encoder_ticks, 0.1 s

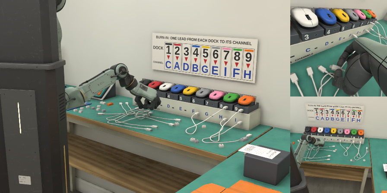R joints 36 -5 115 -18 -71 57, 460 -322 38, 36 0 -93, 6 -100 3, 1, tips 22 42 128, 25 69 131, 8 54 76, -14 52 68. Torso joints 635. Base. Camera -1298 -672 552, 95 20 -24, 21 -98 0
2462,1995,3353,1843,1245,2695,1,22,42,128,25,69,131,8,54,76,-14,52,68,635,0,0,2048

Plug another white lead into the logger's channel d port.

2439,2032,3307,1760,1209,2811,0,25,61,118,28,50,119,8,54,76,-14,52,68,635,0,0,2048
